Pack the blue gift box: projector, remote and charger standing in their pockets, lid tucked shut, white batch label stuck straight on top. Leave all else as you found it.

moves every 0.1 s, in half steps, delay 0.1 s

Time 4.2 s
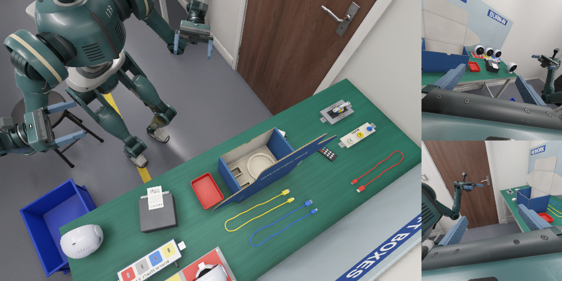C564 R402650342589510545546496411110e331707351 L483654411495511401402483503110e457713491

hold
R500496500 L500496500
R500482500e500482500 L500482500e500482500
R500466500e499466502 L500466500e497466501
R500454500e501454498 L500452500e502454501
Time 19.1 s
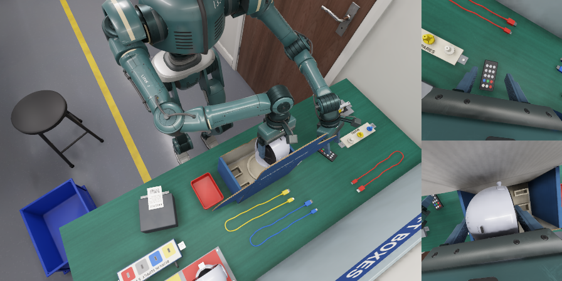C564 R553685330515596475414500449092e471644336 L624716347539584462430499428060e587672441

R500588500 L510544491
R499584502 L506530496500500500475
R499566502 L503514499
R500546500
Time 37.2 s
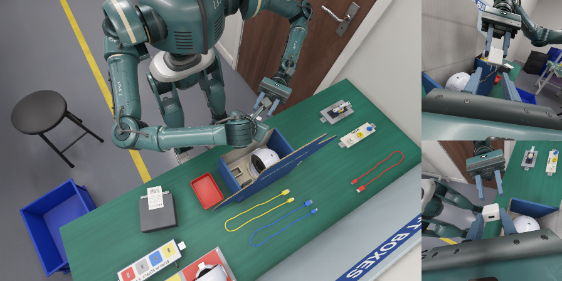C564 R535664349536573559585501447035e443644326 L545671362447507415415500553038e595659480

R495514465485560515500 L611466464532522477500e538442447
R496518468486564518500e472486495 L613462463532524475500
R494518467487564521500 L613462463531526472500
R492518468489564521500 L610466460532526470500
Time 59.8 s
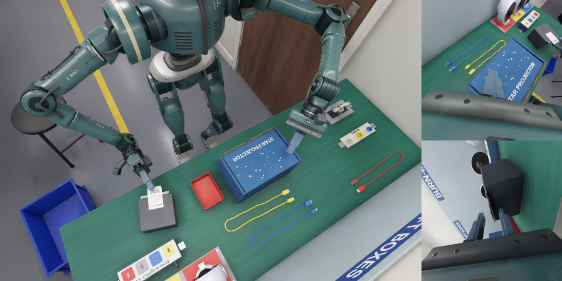C564 R449707302557507418499600507027e371644355 L564675326465571438413500549000e602633432

hold
hold
hold
hold
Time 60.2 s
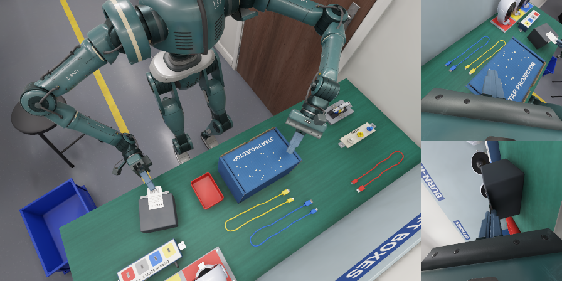C564 R449707302558507418499600507000e371644355 L564675326465571438413500550000e603633432

hold
hold
R500502500
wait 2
R498490504
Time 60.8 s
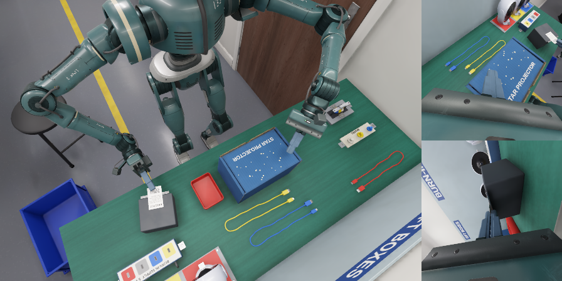C564 R449707302558507419498600507000e371644355 L564675326465571438413500550000e602633432

R504474506503498499500
R525460508504496500500
R550454504504496500500
R582454502506494501500
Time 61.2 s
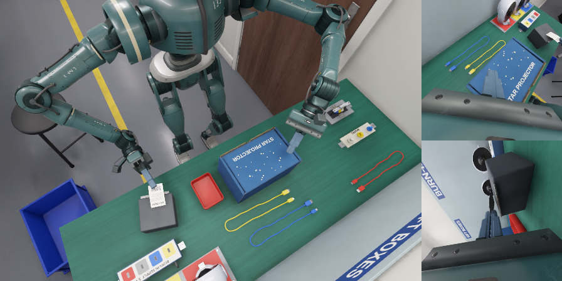C564 R452701303559508420498600509000e370641355 L564675326465571438413500550000e603633432

R604456501510492502500
R618456503512490503500
R622456504511490505500e543534466
R623454507511490505500e555534458
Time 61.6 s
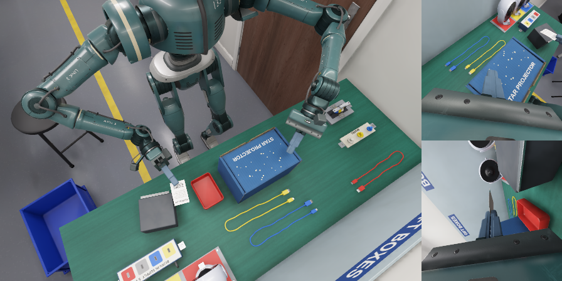C564 R478690303564516424496598517000e377646350 L564675326465571438413500550000e603633432

R622456510511490505500
R620458520513488505500
R618460529513488505500
R618462539515486506500e592520452
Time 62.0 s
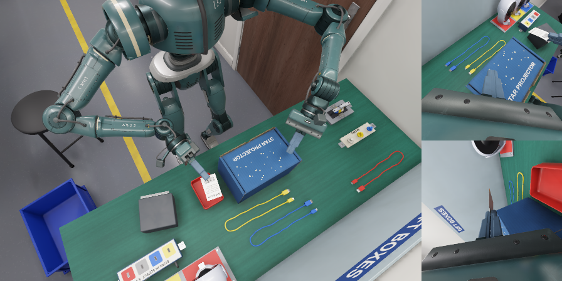C564 R503681307569524431491596525000e392654340 L564675326465571438413500549000e602633432

R616466549517486507500e603510452
R612472558517486507500e609508459
R609478566516486509500e611510469
R598486566514486508500e607506478
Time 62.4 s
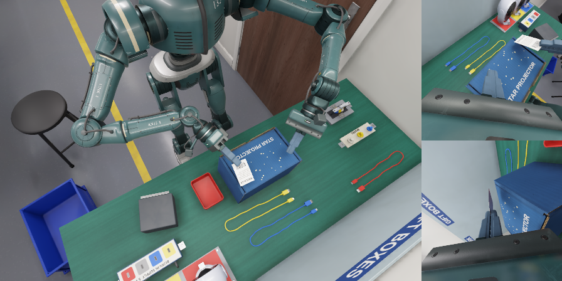C564 R525675317573534441484593533000e409655333 L564675326465571438413500549000e602633432

R586490558512488507500
R563498542508492506500
R539498525506496502500
R517500512
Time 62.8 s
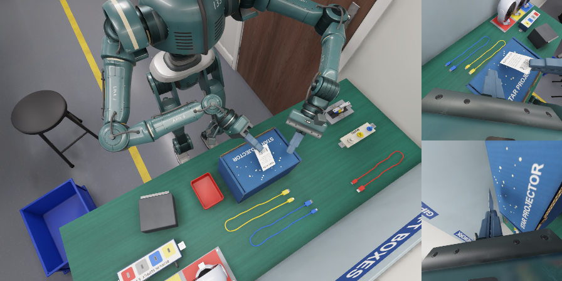C564 R541674327575542449477589539000e429656329 L564675326465571438413500549000e603633432

hold
hold
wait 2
R499510497 L492504494
R499520493 L479508487
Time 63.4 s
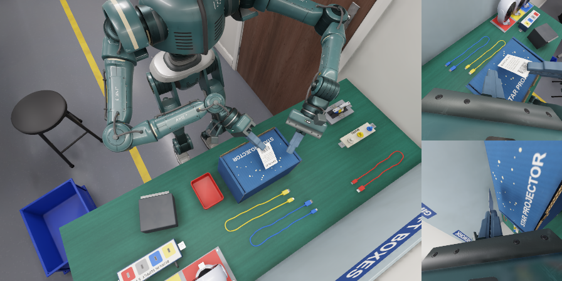C564 R543673328575542449477589539000e431657329 L564675325465571438413500549000e603633432

R498528490 L464514476
R498530490 L457520469
R498524495 L451526466
R499516497 L456530470500498500500
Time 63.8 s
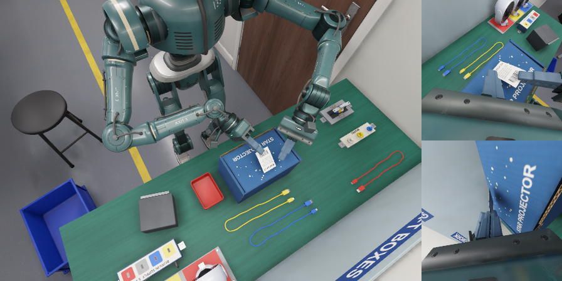C564 R542680327575542449477589540000e430659331 L554679319465571439413500550000e599635424

L467534480
R500502500 L483538488
L493532495
L496522498
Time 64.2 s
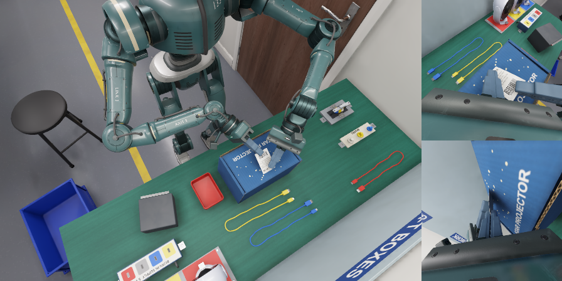C564 R542681326575542449477589539000e429660331 L550686316466571438413500549000e596638420

L498514499
L500514500
hold
R500496500500498500512
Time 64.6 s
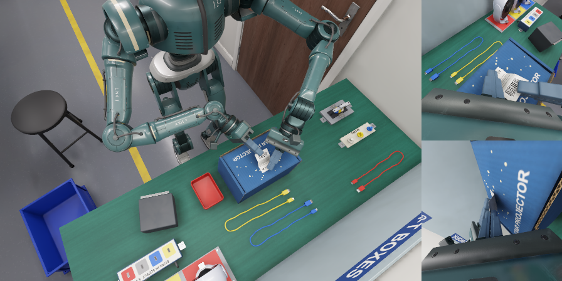C564 R542681326575542449477589540000e429660331 L550688316465570438413500549000e596640420

R500494500 L499510502
R497494501
R491492505
R483490510
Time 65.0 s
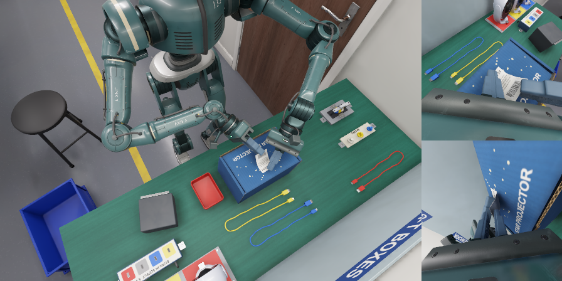C564 R542680327576542450477589539012e429659331 L550688316465570438413501549000e596640420

R470486520
R461482525
R465482520
R477488514
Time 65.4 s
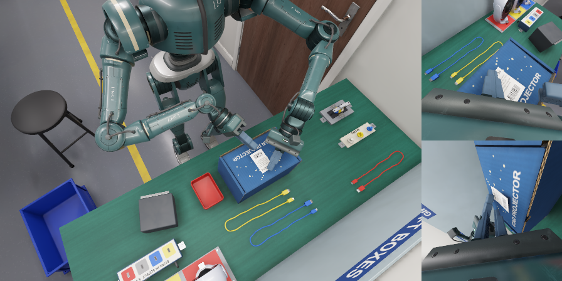C564 R534676331576542450477589539012e424658331 L550688316466570438413501549000e596640420

R488496508
R497500503
hold
hold
R501500498
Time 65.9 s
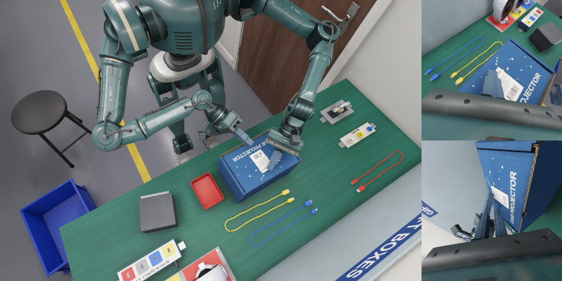C564 R533675333576542450477589539012e423658331 L550688316466570438413501549000e596640420

hold
R496498494497498501540 L498508506
R489496485492496503540e483482495 L495508513
R476492470483488508540e461462490 L489508521
R460486455473480512533 L484508528
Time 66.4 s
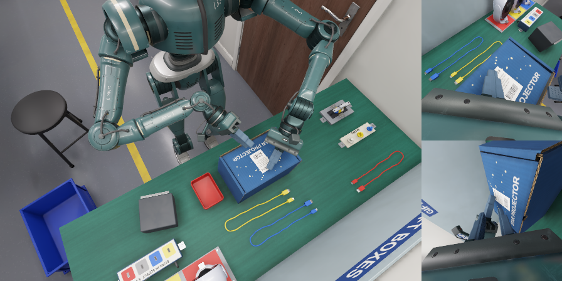C564 R532674330576541450474590535032e421657330 L549688317466570437413501549000e596640420

R443484441465472520500 L480508531
R428484435459468524500 L480508531e508494512
R418484437458466528500 L481508529
R411482443459466530500 L483508530
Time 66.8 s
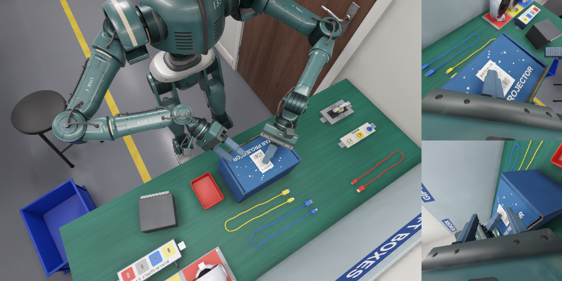C564 R518671318579541455456590504060e404643330 L546688322466570437413501549000e598639423

R412480452463468532500 L483508530
R415482464467470532500 L483508530
R430486475474476526500 L483508530
R452490486484484517500 L485508526
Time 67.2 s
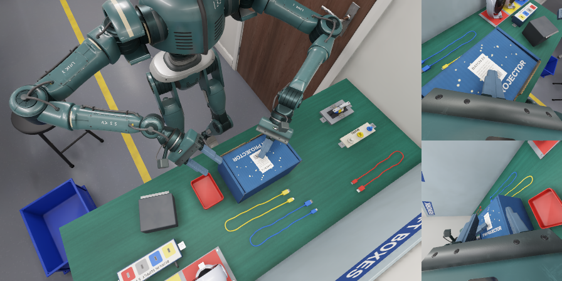C564 R500667309579548462440574470060e385628338 L543688327466570437413501549000e599639426

R475496494492492509500 L488508519
R492500499496496505500 L493508512
R500502500
hold
